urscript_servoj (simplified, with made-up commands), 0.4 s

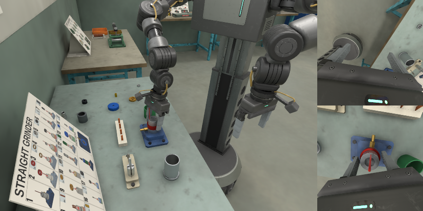R joints 78 -7 -116 57 -61 -7 -12, 582 -12 68, 17 -3 -99, -18 -98 0, 65. L joints 100 44 -124 107 -62 -1 41, 482 338 183, 0 -1 -100, 94 -34 0, 110. Torso joints 859. Base. Camera 1065 455 607, -62 -56 -55, -68 73 2
right: servoj([1.3633, -0.1263, -2.0288, 1.0022, -1.0618, -0.1212, -0.2034])
right: rq_move(104)
left: servoj([1.7407, 0.7708, -2.1574, 1.8752, -1.0849, -0.0142, 0.7122])
left: rq_move(0)
set_torso([0.859])
set_base([0.000, 0.000, 0.0000])

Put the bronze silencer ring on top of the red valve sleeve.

right: servoj([1.4161, -0.1008, -1.9908, 1.0860, -1.1122, -0.1252, -0.1618])
left: servoj([1.7409, 0.7712, -2.1574, 1.8767, -1.0850, -0.0150, 0.7132])
set_base([0.000, 0.000, -0.0004])
